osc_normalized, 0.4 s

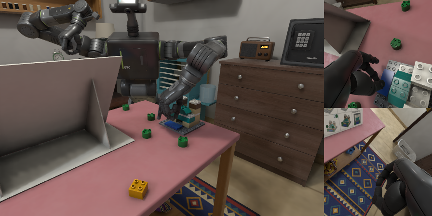R 358 -240 233, -1 0 -100, 87 -50 -1, 0, tips 17 39 105, 20 54 107, 7 45 64, -10 42 57, -21 41 52. L 614 221 53, -14 14 -98, -3 99 14, 21, tips 15 -41 125, 23 -102 126, 6 -51 126, -10 -41 66, -22 -39 59. Base. Camera 1223 198 317, -93 -3 -36, -3 100 0

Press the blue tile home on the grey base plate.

[-0.005, -0.001, 0.002, 0.000, 0.000, 0.000, 1.00, 0.010, 0.066, -0.031, 0.013, -0.058, -0.032, 0.000, 0.000, -0.021, -0.006, 0.007, -0.017, -0.002, 0.005, -0.008, -0.007, 0.005, -0.155, 0.002, 0.011, -0.012, 0.68, 0.001, -0.014, 0.007, 0.000, 0.050, -0.001, 0.000, -0.007, 0.007, 0.000, 0.000, 0.005, 0.004, -0.001, 0.000, 0.000, 0.000, 0.000]
